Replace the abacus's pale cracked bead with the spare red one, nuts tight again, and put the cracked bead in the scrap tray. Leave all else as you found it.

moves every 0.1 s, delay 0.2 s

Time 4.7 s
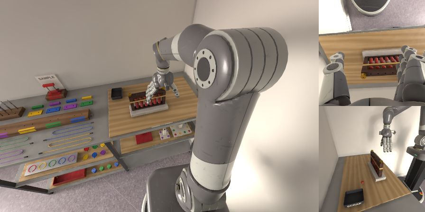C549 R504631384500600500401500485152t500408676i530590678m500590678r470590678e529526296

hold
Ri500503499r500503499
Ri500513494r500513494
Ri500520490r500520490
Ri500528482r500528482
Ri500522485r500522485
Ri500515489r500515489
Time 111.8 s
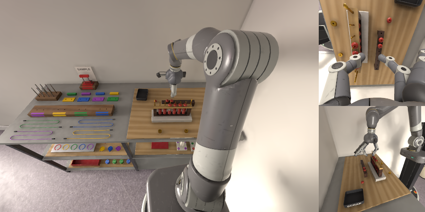C549 R520637398500600506498494600036t500469676i530623658m500529678r470623658e537528302

R498503487
R499501497
hold
hold
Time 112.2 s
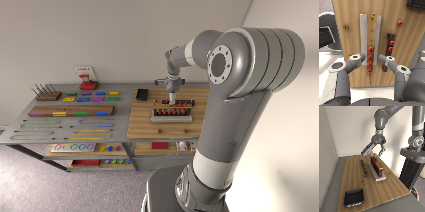C549 R518639388500600506498494600036t500469676i530625656m500529678r470625657e536526297

hold
R500507500
R500515500
R500521500
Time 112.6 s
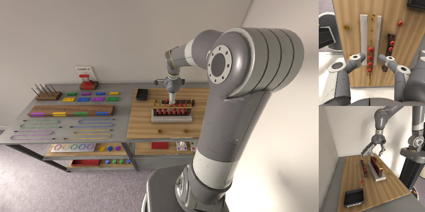C549 R518639388500600506498494600036t500469676i530625657m500529678r470625657e536527298

R500523500
R500520500
R500515500t500504500m500496500
R500508500t500505500m500490500
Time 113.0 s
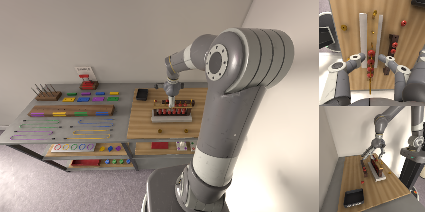C549 R517650388500600505498495600036t500469676i530625657m500529678r470625657e536528302

R500503500t500505500m500495500
Rt500505500m500495500
Rt500505500m500497500
Rt500502500m500499500
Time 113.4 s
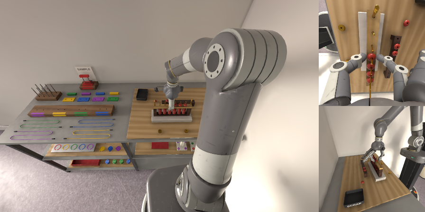C549 R517652388500600506498494600025t500473676i530625657m500522678r470625657e536529304

Rt500502499i500498501m500495498r500499501
Rt500505498i500493506m500491497r500494505
Rt500507497i500493506m500488495r500493506
R500498500i500492506m500489496r500492506
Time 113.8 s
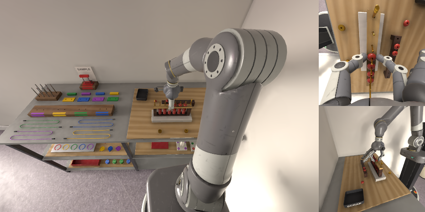C549 R517652388500600506498494600023t500475676i530623658m500522678r470624657e536529304

R500489500t500507498i500492506m500489497r500492506
R500478500i500492506m500489497r500492506
R500469500i500492505r500492505
R502467503i500492505r500492505
